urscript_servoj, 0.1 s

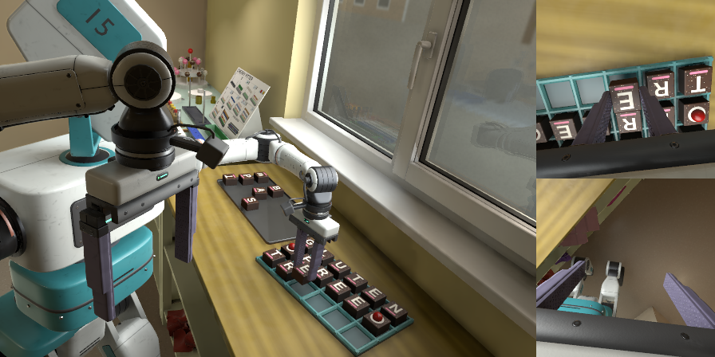R joints 155 28 -125 83 -37 102 -137, 401 -183 369, 0 0 -100, 0 -100 0, 128. L joints 85 68 -79 108 -89 97 -75, 426 347 69, -1 -1 -100, -91 41 0, 45. Torso joints 277. Base. Camera 717 -503 726, -41 81 -42, 87 49 10
servoj([2.7080, 0.4838, -2.1816, 1.4511, -0.6418, 1.7720, -2.3959]) # right
rq_move(0) # right
servoj([1.4804, 1.1879, -1.3752, 1.8762, -1.5608, 1.6878, -1.3052]) # left
rq_move(166) # left
set_torso([0.277])
set_base([0.000, 0.000, 0.0000])

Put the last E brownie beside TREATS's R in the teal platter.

servoj([1.4762, 1.1906, -1.3735, 1.8858, -1.5689, 1.6760, -1.3081]) # left
set_base([0.000, 0.000, -0.0003])
